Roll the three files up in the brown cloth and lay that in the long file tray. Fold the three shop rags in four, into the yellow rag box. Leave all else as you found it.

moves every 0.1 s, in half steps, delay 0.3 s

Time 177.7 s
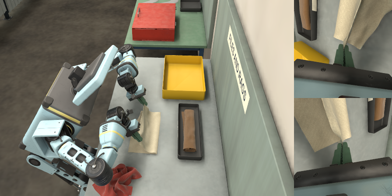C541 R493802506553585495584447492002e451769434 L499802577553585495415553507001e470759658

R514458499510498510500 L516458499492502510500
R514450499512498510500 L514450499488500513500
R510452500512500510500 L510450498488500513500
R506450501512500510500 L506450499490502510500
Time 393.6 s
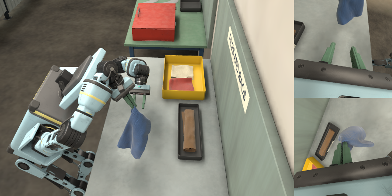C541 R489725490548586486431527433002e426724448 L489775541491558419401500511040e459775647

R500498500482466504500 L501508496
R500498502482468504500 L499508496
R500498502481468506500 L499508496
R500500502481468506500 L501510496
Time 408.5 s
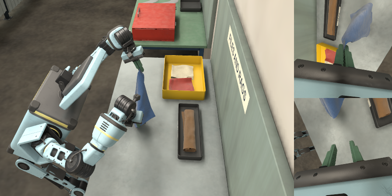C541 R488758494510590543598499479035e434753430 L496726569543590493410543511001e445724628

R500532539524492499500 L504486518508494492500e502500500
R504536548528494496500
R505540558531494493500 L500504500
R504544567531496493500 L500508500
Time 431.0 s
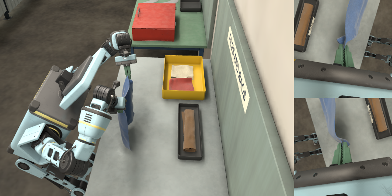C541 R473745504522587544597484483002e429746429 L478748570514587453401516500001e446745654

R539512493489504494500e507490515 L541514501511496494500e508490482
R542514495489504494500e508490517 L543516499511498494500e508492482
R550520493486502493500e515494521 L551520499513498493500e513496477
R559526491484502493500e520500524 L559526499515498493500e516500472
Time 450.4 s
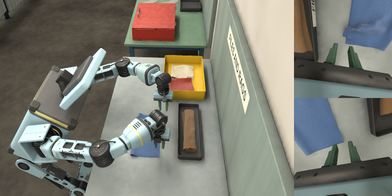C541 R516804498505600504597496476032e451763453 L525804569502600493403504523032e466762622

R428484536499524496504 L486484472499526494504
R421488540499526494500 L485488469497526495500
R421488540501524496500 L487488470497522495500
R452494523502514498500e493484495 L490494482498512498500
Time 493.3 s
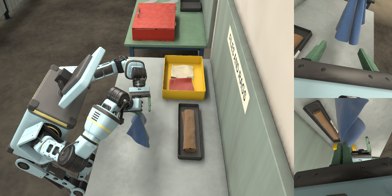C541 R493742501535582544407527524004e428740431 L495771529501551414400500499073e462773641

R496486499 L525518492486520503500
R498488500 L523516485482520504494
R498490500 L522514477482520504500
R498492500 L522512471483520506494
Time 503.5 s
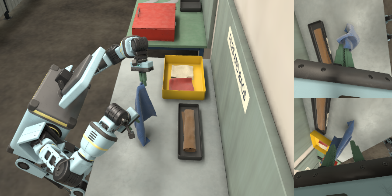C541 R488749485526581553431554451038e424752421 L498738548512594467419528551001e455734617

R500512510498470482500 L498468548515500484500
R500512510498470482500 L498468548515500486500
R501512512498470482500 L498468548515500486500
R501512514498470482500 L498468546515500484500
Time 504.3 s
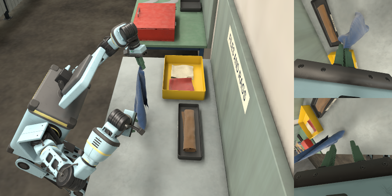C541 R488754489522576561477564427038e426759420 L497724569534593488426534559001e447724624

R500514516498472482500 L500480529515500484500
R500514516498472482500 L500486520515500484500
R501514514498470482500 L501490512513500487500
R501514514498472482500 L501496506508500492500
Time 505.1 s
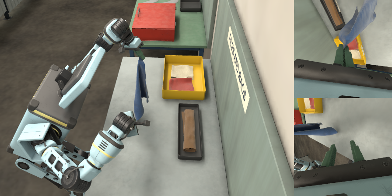C541 R488761496516573567529561426038e430765421 L498718578550586505433535565001e442720628

R500516518502476479500 L500504500
R502516518502476479500 L500506500
R502514518500476482500e502510502 L500508500
R501510512500486490500e500504500 L500506500
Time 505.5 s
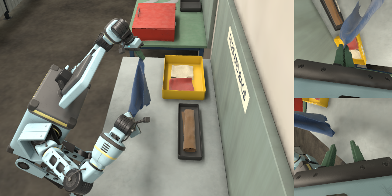C541 R489764500515570570551555434038e431769422 L498719578550586505433535565001e442720629

hold
R500500498500500500500
hold
hold
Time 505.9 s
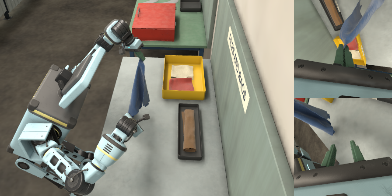C541 R489766503513568572563550441038e432771422 L498720578550587505433535565001e442721629

R501504506501494494500 L500504500
R501512514501484485500 L500510500
R501512514501484487500 L500510500
R501506506501492494500
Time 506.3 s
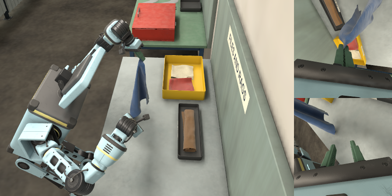C541 R489766503513568572565549442038e432771422 L498720578550587505433535565001e443721630

hold
hold
hold
R501508512500488490500
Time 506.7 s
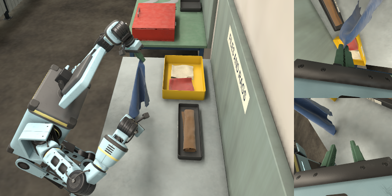C541 R489768504512567573572545447038e433773423 L498722578550587505433535565001e443722630

R501514524501478477500
R502516528502476473500
R502514526502474473500
R502516528503474475500
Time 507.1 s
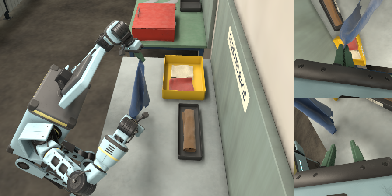C541 R489770507511566575580539454038e434775424 L498722578550587505433535565001e443722630

R502516528503476475500
R502516526502476473500
R502516526502474473500
R502516526502474473500
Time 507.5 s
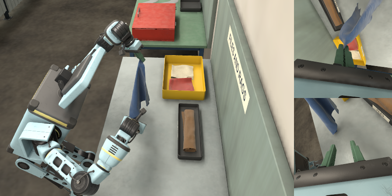C541 R490773513510562578593522471038e436779426 L498722578550587505433535565001e443722630

R503514524503478475500e508512510
R501508516503486485500
hold
hold
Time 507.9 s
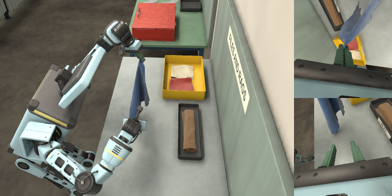C541 R491776519508559580599502489038e438783429 L498722578550587505433535565001e443722630

hold
hold
R501502504500502500500
R501506522504508499500
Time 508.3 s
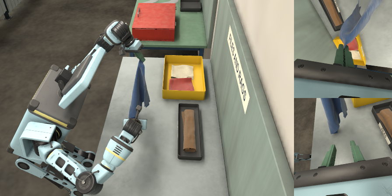C541 R491777519507559581600500491038e439784429 L498722578550587505433535565001e443722630

R504508544510514498497
R506510554512516497500
R504510556514516497500
R504510556514516497500
R503510553514516497497e506508511
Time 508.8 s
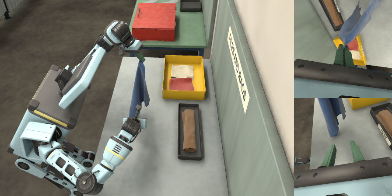C541 R491778526514555582599500484035e439786431 L498722578550587505433535565001e443722630

R503510553513516495500
R504510554511516495500
R506510554512516497500
R504508548512516497500
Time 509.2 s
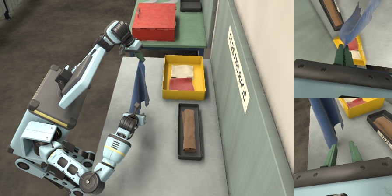C541 R492781538525546585596499472032e441789433 L498722578550587505433535565001e443722630

R500506529508510498500
R500502508504502499497
hold
hold
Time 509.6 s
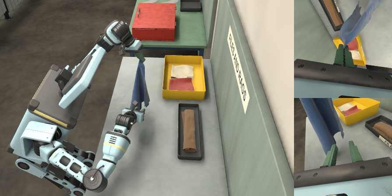C541 R493783549536538585592500461032e444791438 L498722578550587505433535565001e443722630

hold
hold
R507504515500500500497
R514508528500500500493
R517510531
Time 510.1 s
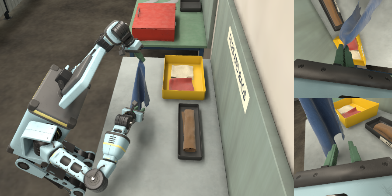C541 R493783549536538585592500461029e444792438 L498722578550587505433535565001e443722630

R514510528
R512510526
R512510526500500500497
R512510526e511496520
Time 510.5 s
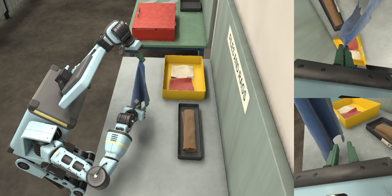C541 R496784555536538585592500461022e447792444 L498722578550587505433535565001e443722630

R510510525
R506508519
R505506511
hold
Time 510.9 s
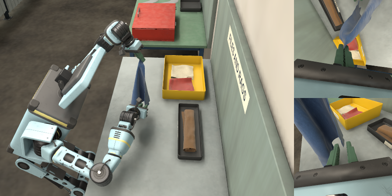C541 R499787560536538585592500461019e449792448 L498722578550587505433535565001e443722630

hold
R500500500500500500493
hold
hold
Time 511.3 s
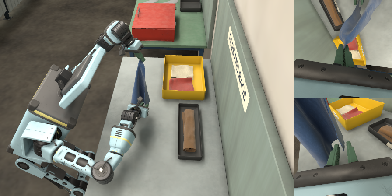C541 R500788563536538585592500461019e450793450 L498722578550587505433535565001e443722630

hold
R500500500500500500496
hold
R500500500500500500493
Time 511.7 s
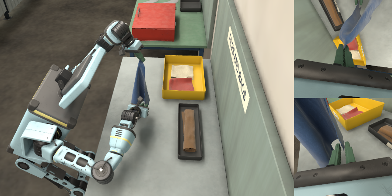C541 R500788563536538585592500461012e450793450 L498722578550587505433535565001e443722630

hold
hold
hold
hold
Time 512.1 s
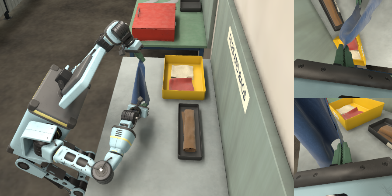C541 R500788563536538585592500461002e450793450 L498722578550587505433535565001e443722630

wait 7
R497488486494496501500
R494478473490494502500
R493472467489492505500
R493474469489490505500
R493472469489490505500
R494474471489492505500
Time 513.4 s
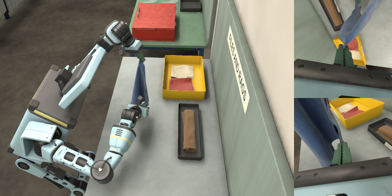C541 R499785559533542585593500464002e449789447 L498722578550587505433535565001e443722630

R494484483492494502500
hold
hold
hold
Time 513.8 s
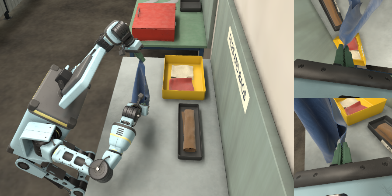C541 R497779552526550583595500470002e449783446 L498722578550587505433535565001e443722630

hold
hold
hold
hold
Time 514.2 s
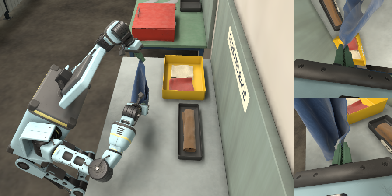C541 R497779552525550583596500471002e449783446 L498722578550587505433535565001e443722630

R501490485494500499500 L502502500494496501500
R501480469489502498500 L502502498490492502500
R500474463487502497500 L502502498488492503500
R498474464485502495500 L503502497488492503500
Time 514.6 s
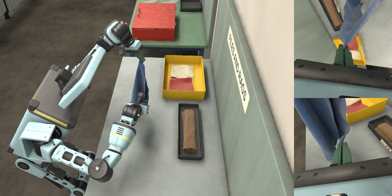C541 R497779552525551582596500471002e449782445 L498722578550587504432536565001e443722630

R499474466485502495500 L504504499488492503500
R499476467487502497500 L504504499488492503500
R501474467487500497500e491468488 L502504498488490503500
R501474467487500497500e492462492 L502504498488490503500
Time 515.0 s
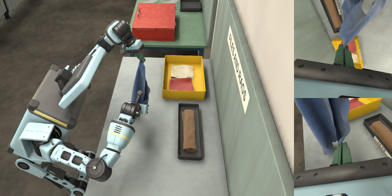C541 R497773544528558576595494470002e448776443 L498722577548588500428539557001e444723631

R499474469487502497500e492470492 L503506495488492503500
R499474469487502495500e492468493 L503506495489492505500
R499474469485502495500e493470495 L503508493489490505500
R499472469485502495500 L502506491488490503500
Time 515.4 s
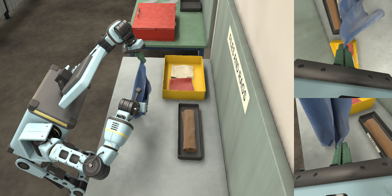C541 R497767537530565570595489470002e446769440 L499723577546589495423543548001e444724632

R500474471487502497500 L503508493488492503500
R500474471487502497500 L503508493488492503500
R500476471487502497500 L503508493488490503500
R500476471487502495500 L503510493488490503500
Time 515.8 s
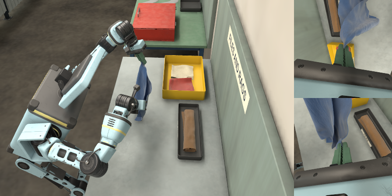C541 R497761530534571562594482470002e444762440 L499725575544589490419544539001e446726633

R500474471487502495500 L502512491488492503500
R500474471487502497500 L502512491488492503500
R500476473485502497500 L502510491488490503500
R501476475485502495500 L502510491488490503500
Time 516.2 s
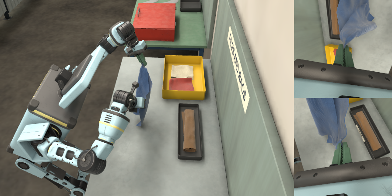C541 R496756524537575555593476471002e443757440 L500727574543589486416545529001e447728634

R501476475487502495500 L502512489488492503500
R500476473487502497500 L502514489489492505500
R500476473487502497500 L502514489489490505500
R501476475487500495500 L502514489488490503500
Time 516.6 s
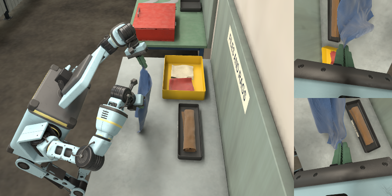C541 R496750518539580546592471472002e441751440 L500730572542589480413546519001e448730635

R499474476487502495500 L501514487488492503500
R499474476487502497500 L501514487488492503500
R501476477487502497500 L503516487488492503500e500506510
R501476477485502495500 L503518487488490503500
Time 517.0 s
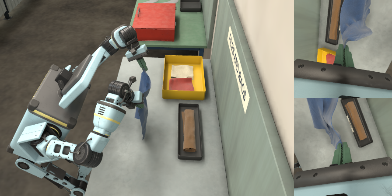C541 R496745512542583537590465475002e440746441 L501733569541588476411544509001e449732637

R500474480487502495500 L501516485488490503500
R500476480489502496500 L501516485488492503500
R501486487491500498500
R501496496e494490501 L502502498
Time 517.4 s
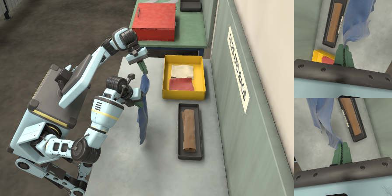C541 R496739507545585528589460477002e438741443 L501736566541586471410543499001e449734639

hold
L500500500
hold
hold
